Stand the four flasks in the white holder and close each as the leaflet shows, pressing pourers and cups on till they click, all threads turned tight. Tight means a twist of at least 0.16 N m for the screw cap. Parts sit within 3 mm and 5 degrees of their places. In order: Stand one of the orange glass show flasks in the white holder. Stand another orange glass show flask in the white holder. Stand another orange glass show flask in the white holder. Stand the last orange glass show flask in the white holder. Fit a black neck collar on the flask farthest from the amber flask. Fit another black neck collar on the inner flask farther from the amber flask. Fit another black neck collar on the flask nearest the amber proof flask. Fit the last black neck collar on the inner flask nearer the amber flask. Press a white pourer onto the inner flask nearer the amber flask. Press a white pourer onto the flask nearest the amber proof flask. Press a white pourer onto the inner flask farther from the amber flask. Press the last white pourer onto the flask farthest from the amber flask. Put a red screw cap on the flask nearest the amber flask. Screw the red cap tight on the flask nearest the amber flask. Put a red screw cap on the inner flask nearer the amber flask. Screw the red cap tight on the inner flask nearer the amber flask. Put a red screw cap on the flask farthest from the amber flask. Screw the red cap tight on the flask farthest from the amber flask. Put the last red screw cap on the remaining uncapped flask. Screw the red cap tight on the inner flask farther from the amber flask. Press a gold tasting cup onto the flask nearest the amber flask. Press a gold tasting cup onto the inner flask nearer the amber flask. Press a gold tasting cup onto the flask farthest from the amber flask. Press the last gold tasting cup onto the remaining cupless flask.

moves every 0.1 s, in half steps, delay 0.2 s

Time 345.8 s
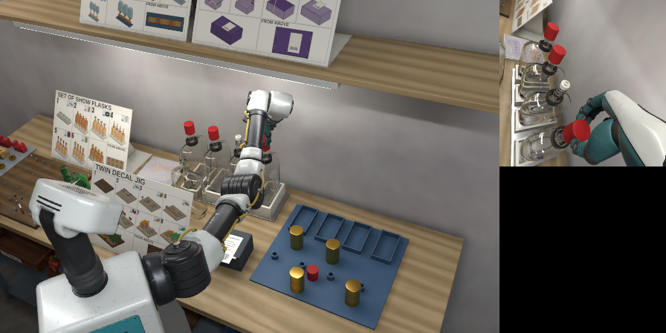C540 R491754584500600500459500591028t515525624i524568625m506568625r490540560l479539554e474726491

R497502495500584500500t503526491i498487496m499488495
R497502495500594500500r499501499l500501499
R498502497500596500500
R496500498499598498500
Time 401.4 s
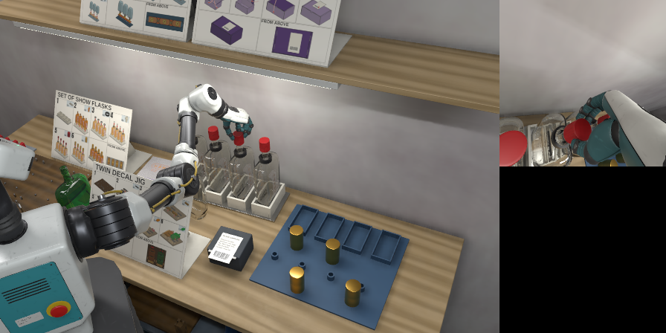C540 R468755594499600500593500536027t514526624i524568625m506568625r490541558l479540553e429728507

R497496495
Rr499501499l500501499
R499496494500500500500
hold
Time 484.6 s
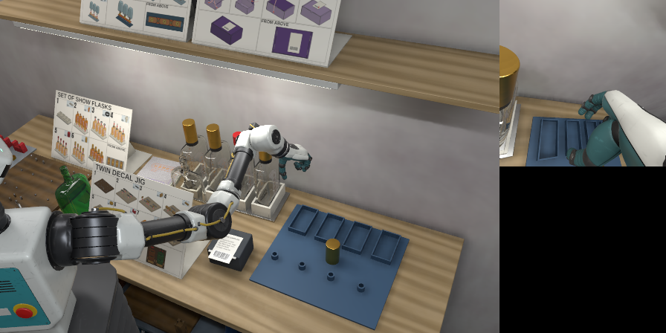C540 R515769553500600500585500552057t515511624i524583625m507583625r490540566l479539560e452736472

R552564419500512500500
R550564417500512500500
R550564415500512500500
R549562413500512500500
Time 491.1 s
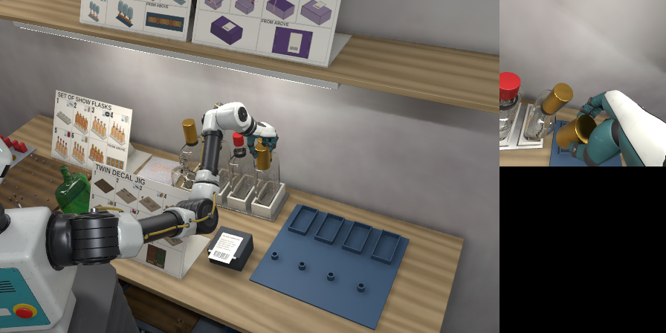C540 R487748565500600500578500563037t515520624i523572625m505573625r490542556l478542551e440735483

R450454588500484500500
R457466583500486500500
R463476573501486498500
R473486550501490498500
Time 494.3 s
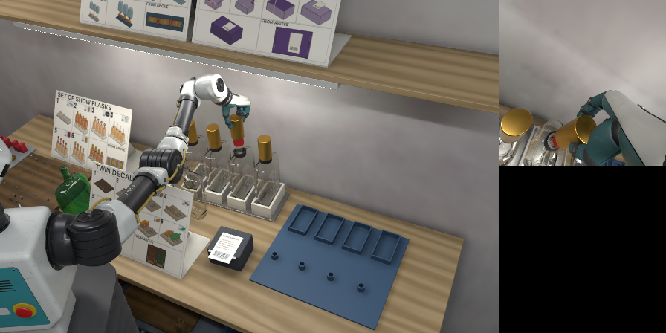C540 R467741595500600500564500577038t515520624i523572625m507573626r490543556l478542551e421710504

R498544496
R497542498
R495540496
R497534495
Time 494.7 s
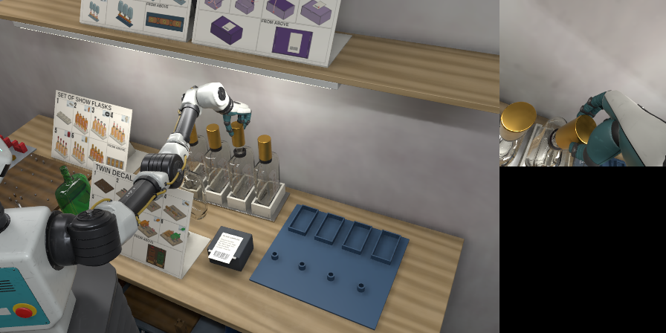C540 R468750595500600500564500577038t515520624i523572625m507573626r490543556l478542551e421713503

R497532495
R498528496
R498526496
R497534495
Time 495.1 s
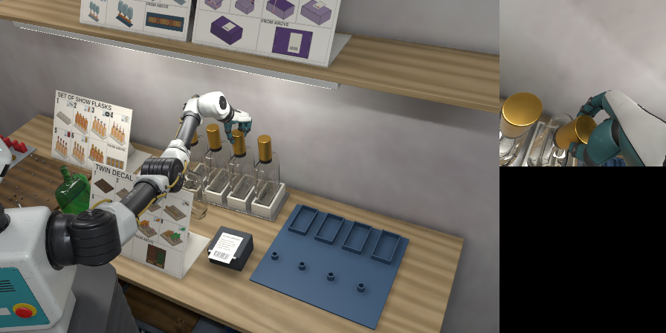C540 R468757595500600500564500577038t515520624i523572625m507573625r490543556l478542551e421716502

R497540495
R497538498
R497536498
R495524496
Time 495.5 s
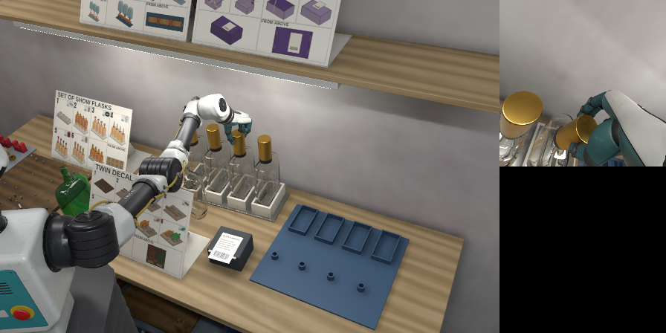C540 R468758595501600502564498576037t515519624i523571625m507572625r490543556l478542551e421715502

R495512496
R495510496
hold
hold
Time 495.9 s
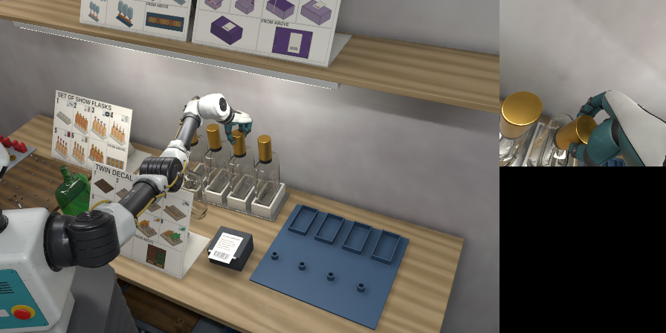C540 R468758595500600501564499576037t515519624i523571625m507572625r490543556l478542551e421715502

R495500496
R495490496
R495490496
R495490496
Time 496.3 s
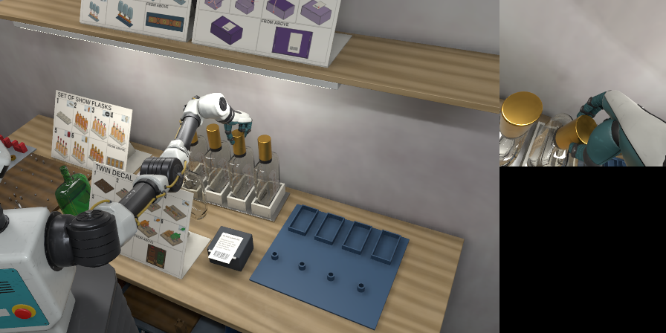C540 R468758595500600500564500576037t515519624i523571625m507572625r490543556l478542551e421716502

hold
hold
R497494495t501521495i499490498m499490497
R498496496t500499500i500499500m500499500
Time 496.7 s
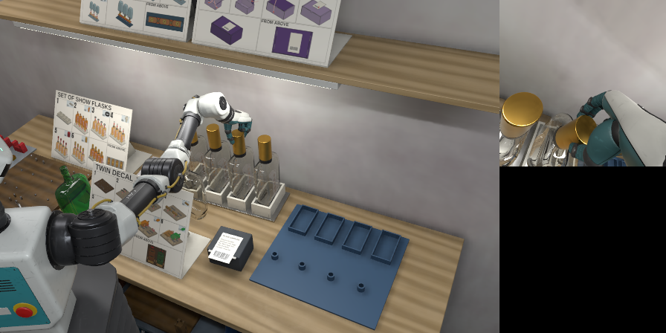C540 R467758595500600500564500577038t515519624i523571625m507572625r490543556l478542551e421716502

Rt500498500i500502500m500502500
Rt500497500i500504500m501504500
R497498495t500491500i500511500m500510500r500499502l500499501
Ri500512500m500512500r500500504l501498505
Rt500495500i500507500m499506500r500499504l500499503
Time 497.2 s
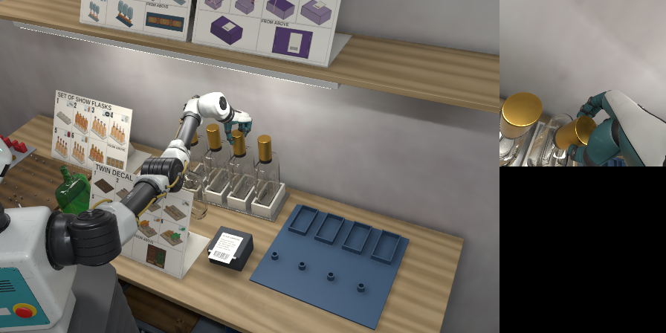C540 R468757595500600500564500577043t515516624i523574625m507575625r490543556l478542551e421716502

Rt500501500i500501500l501499505
Rr500497504l500499504
R498486496t500489500i500512500m500512500r500498504
R497468495t500478499i500523499m500523500r500499505l500499502
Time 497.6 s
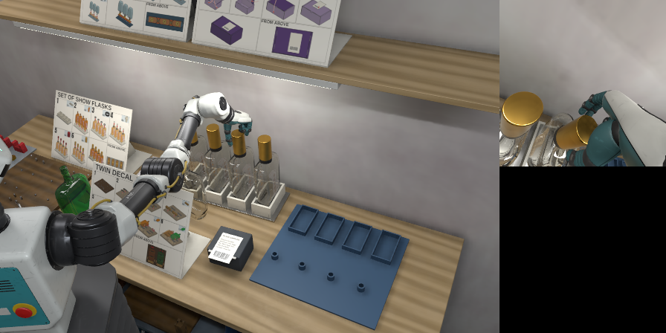C540 R467758595500600500564500577060t515509624i523584625m506584625r490542560l478540555e421716502

R497446495r500500502
R496428492r500500502l501500501
R498424480500498500500
R497438462500494500500
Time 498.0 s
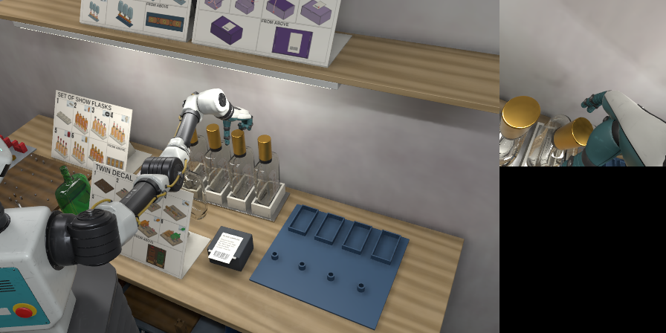C540 R467753595500600500564500576096t515491624i524604625m506603626r490540565l478539559e421715502

R496460441500492500500
R493472428500490500500
R490478416499488502500
R488482406499484502500
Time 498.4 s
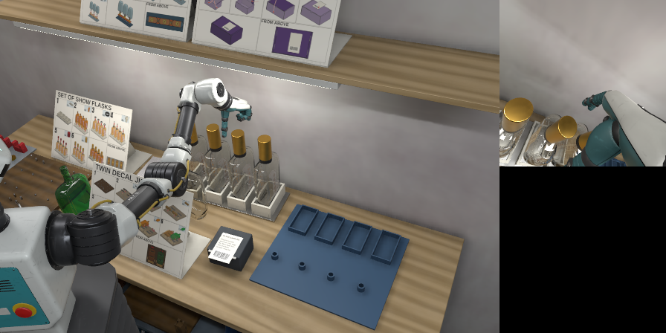C540 R467741589500600501562499578096t515488623i524606624m506606625r490540566l479539559e424721499

R487486398499484502500
R486490392497482500500
R486490389497482500500
R485490388499482502500
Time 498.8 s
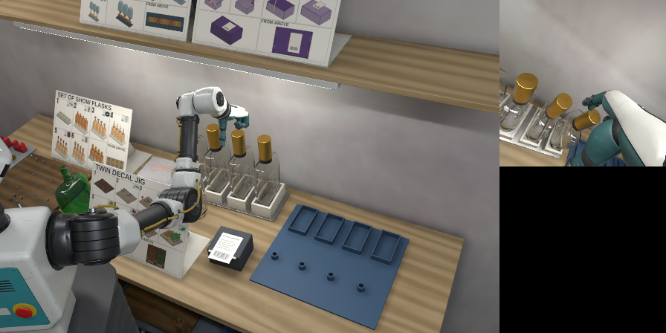C540 R466738571500600501554499584096t515488623i523606624m506606625r490540566l479539559e432735488

R482488394499484502500
R481488405499488502500
R481490421499490502500
R484492443
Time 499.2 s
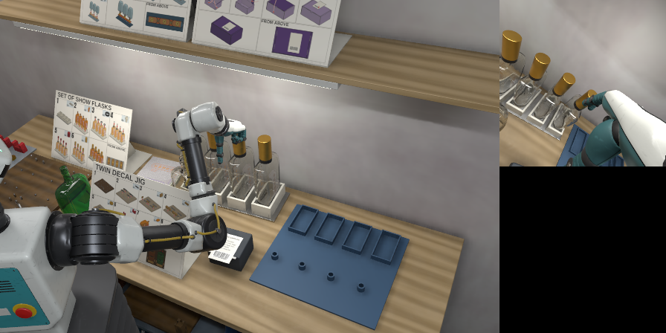C540 R463736547501600501543499590096t515488623i523606624m506606625r490540566l479539559e455741462

R487494469498496503500
R488496486
R494496495
R496496499
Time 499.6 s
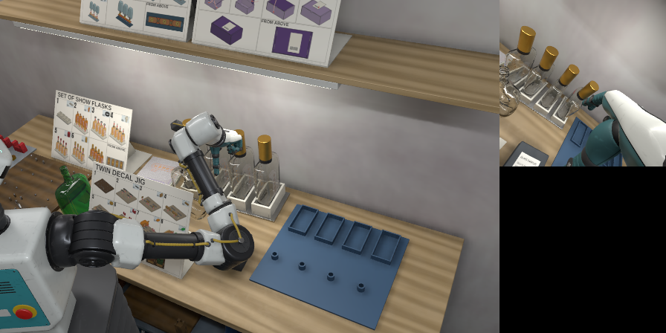C540 R461735537501600501540499592096t515488623i523606624m506606625r490540566l479539559e467733451

hold
hold
hold
hold
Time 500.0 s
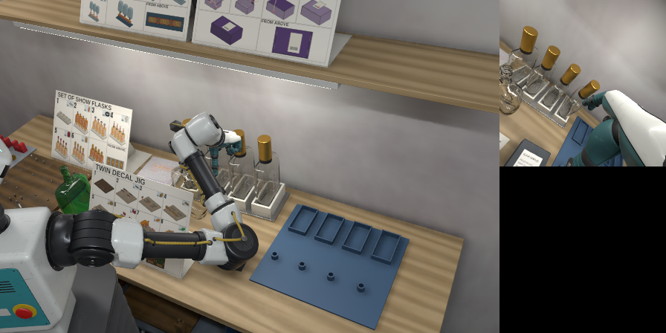C540 R460735536500600500539500592096t515488623i523606624m506606625r490540566l479539559e469731448

hold
R496498505
R497498508
hold
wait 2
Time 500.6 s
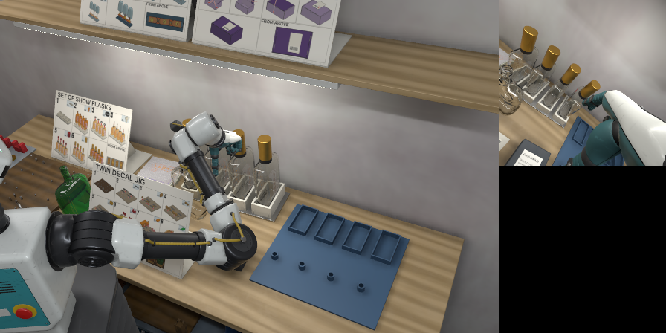C540 R460735537500600500539500592096t515488623i523606624m506606625r490540566l479539559e467733450

hold
hold
hold
hold
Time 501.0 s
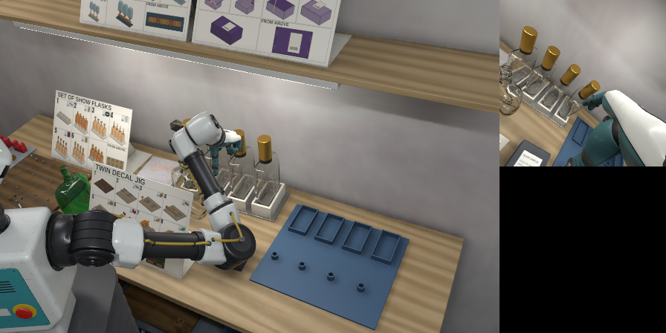C540 R460735537500600500539500592096t515488623i523606624m506606625r490540566l479539559e467733450

hold
hold
hold
hold
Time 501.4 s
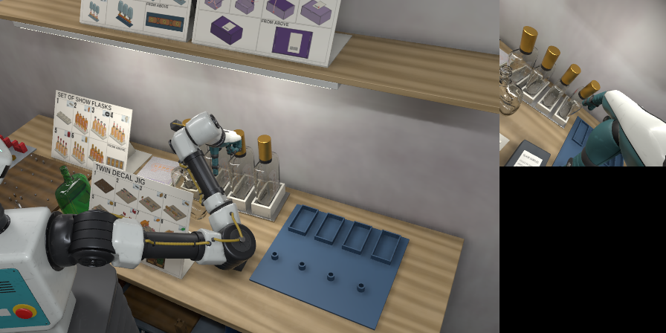C540 R460735537500600500539500592096t515488623i523606624m506606625r490540566l479539559e467733450

done
